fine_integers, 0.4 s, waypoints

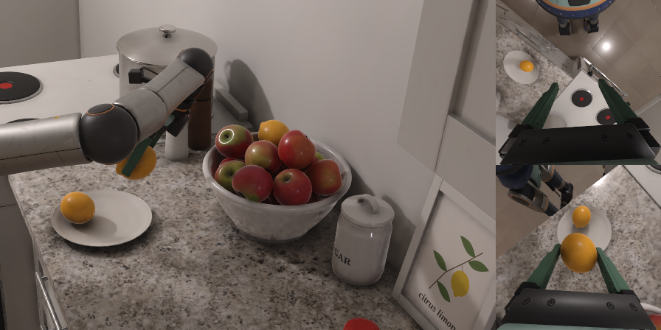R 374 -431 165, -15 43 -89, 99 7 -13, 68. L 347 -22 353, 0 0 -100, 0 100 0, 80. Camera -766 -993 920, 82 25 -51, 33 -94 7
37395,-43070,16459,-18720,-19561,-2973,6790,34722,-2160,35280,-30,31414,-36,8000

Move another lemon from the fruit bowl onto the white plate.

32622,-38337,10361,-15246,-18650,-3965,6538,34725,-2133,35275,-28,31413,-35,8000
